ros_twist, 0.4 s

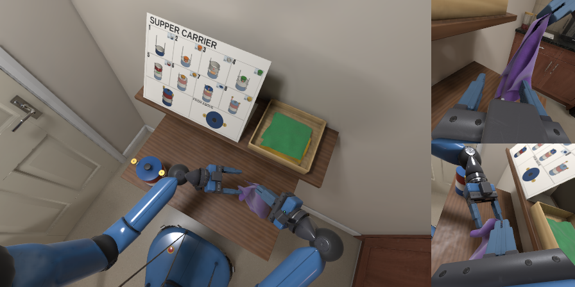R 482 -130 363, 35 81 -47, 81 0 59, 2. L 499 -52 253, 41 -87 -29, -91 -43 1, 67. Base. Camera 293 -51 1037, 36 17 -92, 47 -88 2

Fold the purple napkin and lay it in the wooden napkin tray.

right_twist: {linear: {x: 0.000, y: 0.000, z: 0.000}, angular: {x: 0.00, y: 0.00, z: 0.00}}
right_gripper: {position: 0.003}
left_twist: {linear: {x: 0.007, y: -0.012, z: -0.003}, angular: {x: -0.11, y: -0.04, z: -0.28}}
left_gripper: {position: 0.064}
cmd_vel: {linear: {x: 0.000, y: 0.000}, angular: {z: 0.000}}
